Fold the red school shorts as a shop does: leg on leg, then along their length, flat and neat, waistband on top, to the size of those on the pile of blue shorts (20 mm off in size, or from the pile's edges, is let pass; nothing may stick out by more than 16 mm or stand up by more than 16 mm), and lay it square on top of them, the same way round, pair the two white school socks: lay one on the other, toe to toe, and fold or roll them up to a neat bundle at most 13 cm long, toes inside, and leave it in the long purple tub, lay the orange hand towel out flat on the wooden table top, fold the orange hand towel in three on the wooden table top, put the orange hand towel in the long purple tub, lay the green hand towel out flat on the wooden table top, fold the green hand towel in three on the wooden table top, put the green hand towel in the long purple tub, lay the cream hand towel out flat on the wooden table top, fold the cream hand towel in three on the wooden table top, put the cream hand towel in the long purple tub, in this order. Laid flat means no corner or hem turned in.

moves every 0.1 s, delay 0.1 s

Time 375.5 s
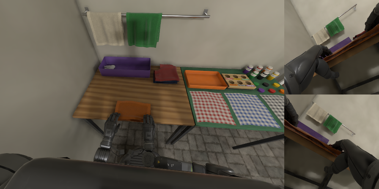C552 R505663316496555583504417556069t515505624i521588626m504589625r487589621l473587610e578629243 L459663319518555581496583444068t515495625i521412625m504411625r488411621l473412609e443621199 E505552

R499504497509500499500 L500504497510500500500m499502500
R500503497510500499500 L500503497510500499500e499504508
R500503497510500500500m500497500 L500503497509500499500e493504509
R500503497509500500500i500498500 L500503497509500499500e490504510
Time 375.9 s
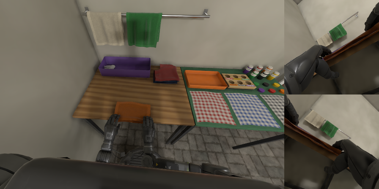C552 R505664314496543590503410543068t515505624i521588626m504589625r487589621l473587610e575630243 L459664317518543588496590457068t515495625i521412625m503412625r488411621l473412609e443623202 E505552

R500504497509500499500 L500503497510500499500e489505512
R500503497509500499500 L499503497509500499500i500500501e490505511
Lm501501501
R500501500502500500500 L500501500502500500500m501501500
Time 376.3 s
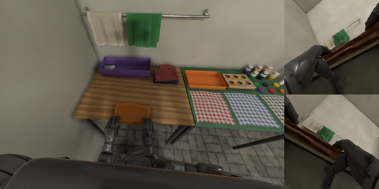C552 R505665313497531595502405531068t515505624i521588625m504588625r487589621l473587610e570631244 L459665316518531593497595469068t515495625i521411626m503412625r488411621l473412609e439625206 E505552

Ri500499500 Li500501500
hold
Li500501499
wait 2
R500501499501500500500 L501500500501500500500e496500502
